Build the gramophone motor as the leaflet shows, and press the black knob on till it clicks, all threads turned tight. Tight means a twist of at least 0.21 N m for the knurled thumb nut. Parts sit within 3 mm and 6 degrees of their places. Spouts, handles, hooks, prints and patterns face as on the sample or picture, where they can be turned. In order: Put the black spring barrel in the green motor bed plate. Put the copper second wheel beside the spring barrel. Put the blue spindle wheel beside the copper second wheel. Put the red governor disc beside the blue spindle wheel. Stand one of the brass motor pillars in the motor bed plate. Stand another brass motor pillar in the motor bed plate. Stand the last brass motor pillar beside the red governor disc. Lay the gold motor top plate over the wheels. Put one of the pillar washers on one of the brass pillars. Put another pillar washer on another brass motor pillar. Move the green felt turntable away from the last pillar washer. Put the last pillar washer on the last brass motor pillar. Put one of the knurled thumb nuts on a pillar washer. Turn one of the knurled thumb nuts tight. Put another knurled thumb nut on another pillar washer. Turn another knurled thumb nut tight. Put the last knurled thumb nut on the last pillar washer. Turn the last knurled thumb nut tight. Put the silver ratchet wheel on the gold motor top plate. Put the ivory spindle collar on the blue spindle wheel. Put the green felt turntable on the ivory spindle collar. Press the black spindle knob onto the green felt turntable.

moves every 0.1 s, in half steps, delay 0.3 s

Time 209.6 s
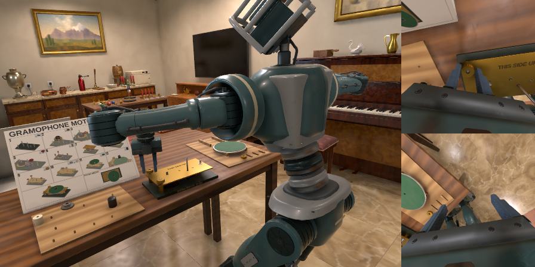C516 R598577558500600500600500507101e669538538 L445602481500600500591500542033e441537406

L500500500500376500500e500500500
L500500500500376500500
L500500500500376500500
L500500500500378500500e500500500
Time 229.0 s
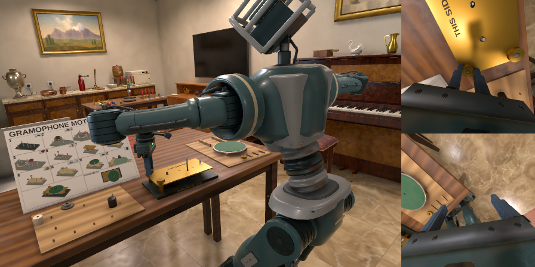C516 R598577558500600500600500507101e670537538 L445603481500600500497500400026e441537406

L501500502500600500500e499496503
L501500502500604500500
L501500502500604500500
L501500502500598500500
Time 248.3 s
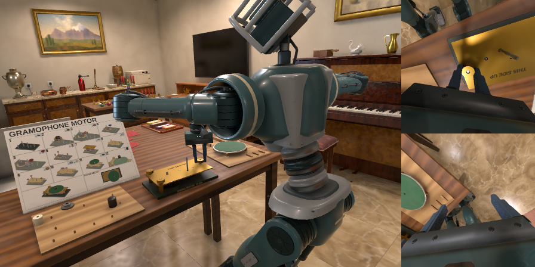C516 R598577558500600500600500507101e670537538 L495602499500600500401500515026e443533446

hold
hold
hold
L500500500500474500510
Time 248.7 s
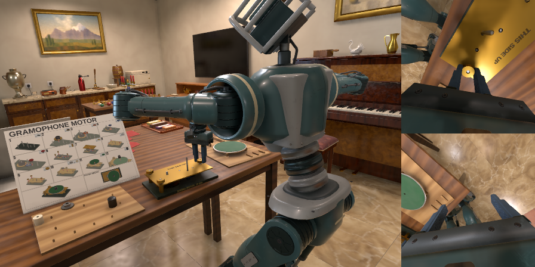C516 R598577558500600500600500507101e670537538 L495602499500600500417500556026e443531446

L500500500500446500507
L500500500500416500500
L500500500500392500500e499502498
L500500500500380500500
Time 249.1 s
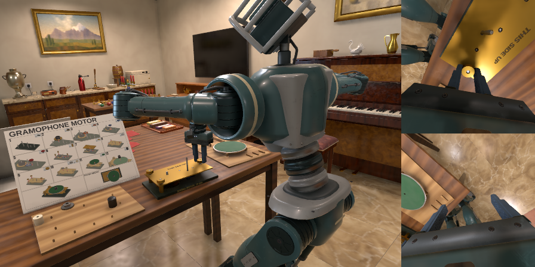C516 R598577558500600500600500507101e670537538 L495602499500600500411500546036e443532446

L500500500500376500500
L500500500500374500500
L500500500500378500500e500504500
L500500500500376500500
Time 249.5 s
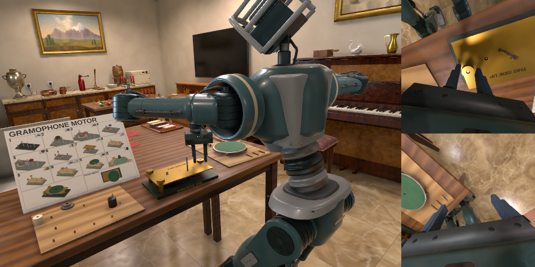C516 R598577558500600500600500507101e670537538 L495602499500600500405500470033e443533445

L500500500500376500500
L500500500499376498500e499504498
L500500500499376498500
L500500500498376501500
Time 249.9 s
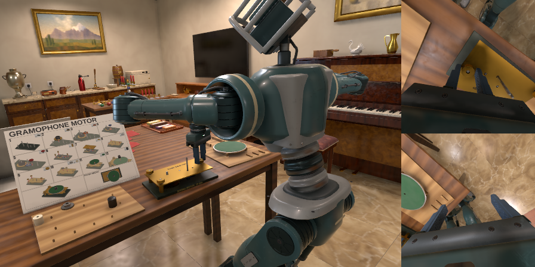C516 R598577558500600500600500507101e670537538 L495602499500600500463500407033e443535445

L500500500498378501500
L500500500500376500500e499504498
L500500500500376500500
L500500500500376500500
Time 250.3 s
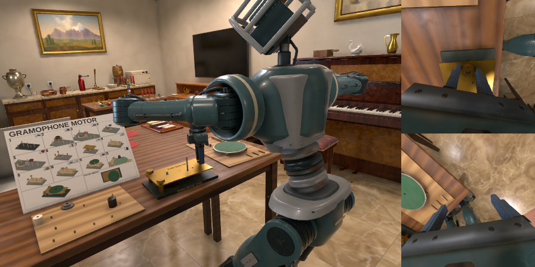C516 R598577558500600500600500507101e669538538 L495602499500600500549500413033e443537445

L500500500500378500500
L500500500500378500500e498506496
L500500500500376500500
L500500500500376500500
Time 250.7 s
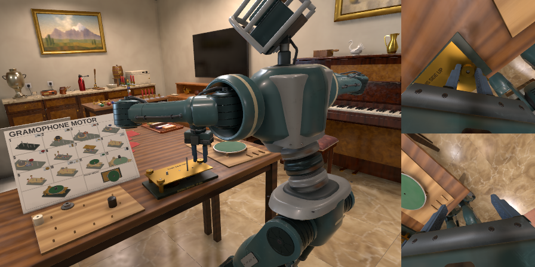C516 R598577558500600500600500507101e669538538 L495602499500600500599500484033e443538445

L500500500500378500500e498510496
L500500500499374498500
L500500500500376500500
L500500500500378500500e502510499
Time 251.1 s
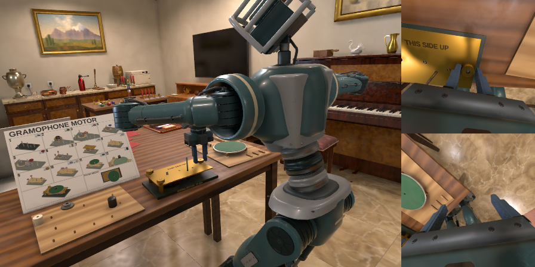C516 R598577558500600500600500507101e670538538 L495602499500600500575500566033e443540444

L500500500500380500500
L500500500500400500500
L500502500500432500489e499502498
L500500500500486500500
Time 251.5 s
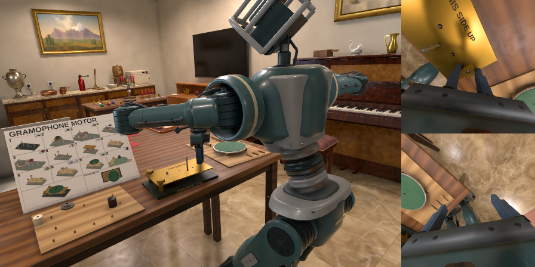C516 R598577558500600500600500507101e669537538 L495602499500600500496500600033e443543444

L500500500500536500500
L500500500500582500500
L500500500500610500500
L500500500500622500493e498488501
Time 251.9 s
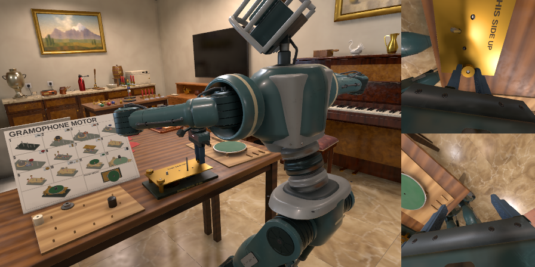C516 R598577558500600500600500507101e669537538 L495602499500600500464500593027e443543444

L500500500500624500504
L500500500500622500500
L500500500502624499500e501486502
L500500500500624500500
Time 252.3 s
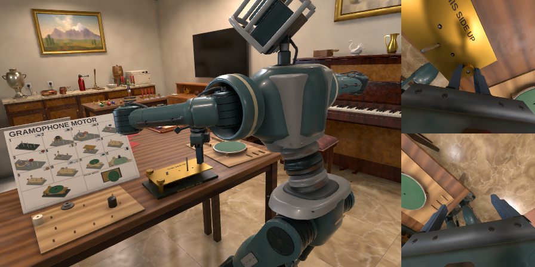C516 R598577558500600500600500507101e670537538 L495602499500600500540500592027e443541444

L500500500500624500500
L500500500500624500500
L500500500500624500500
L500500500500624500500e498486501
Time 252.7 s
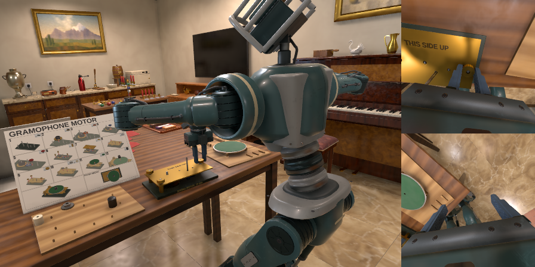C516 R598577558500600500600500507101e670537538 L495603499500600500596500527027e443539445

L500500500500624500500
L500500500500624500500
L500500500500626500500
L500500500500624500500e501492502
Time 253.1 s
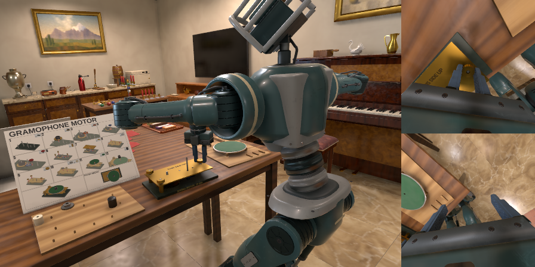C516 R598577558500600500600500507101e670538538 L495603499500600500582500443027e443537445

L500500500500624500500
L500500500500624500500
L500500500500624500500e498488501
L500500500500622500500
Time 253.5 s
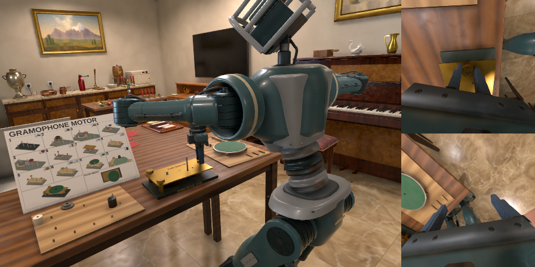C516 R598577558500600500600500507101e670536538 L495603499500600500506500400027e443535445

L500500500500624500500
L500500500500622500500
L500500500500624500500e501490502
L500500500500624500500
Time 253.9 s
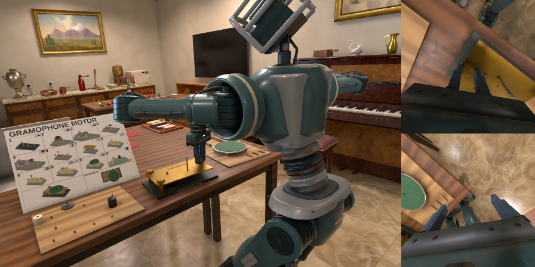C516 R598577558500600500600500507101e670537538 L495603499500600500426500432027e443534446

L500500500500620500500
L500500500500600500500
L500500500500572500500
L500500500500540500500
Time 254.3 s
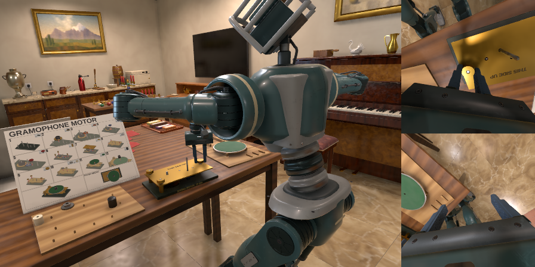C516 R598577558500600500600500507101e669537538 L495603499500600500401500515027e443532446

hold
hold
hold
L500500500500476500510e500498500
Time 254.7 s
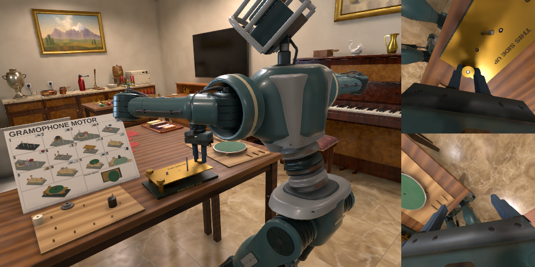C516 R598577558500600500600500507101e669537538 L495603499500600500417500556027e443532446

L500500500500446500507
L500500500500414500500
L500500500500392500500e500502500
L500500500500380500500
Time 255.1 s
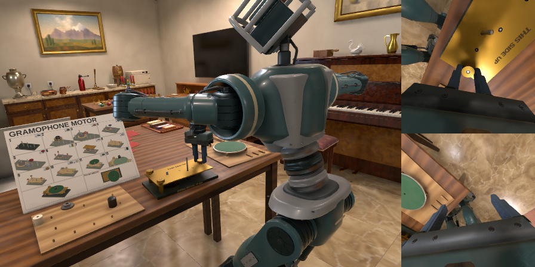C516 R598577558500600500600500507101e669538538 L495603499500600500411500546036e443532446

L500500500500376500500
L500500500500376500500e496506497
L500500500500378500500
L500500500500378500500
